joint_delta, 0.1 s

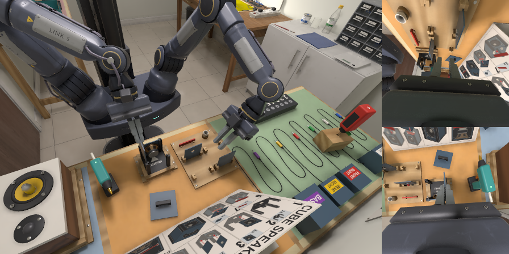R joints -18 8 21 121 -53 52 73, 406 -100 170, 51 -6 -86, -11 -99 0, 2. L joints -11 36 -18 78 28 74 -110, 529 124 132, -7 -60 -80, 99 -11 0, 18. Torso joints 420. Base. Camera 750 -189 627, -50 41 -76, 56 82 8

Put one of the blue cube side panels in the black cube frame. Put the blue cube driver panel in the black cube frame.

R500499500500500500500498 L547546502423501537478500 B500500500
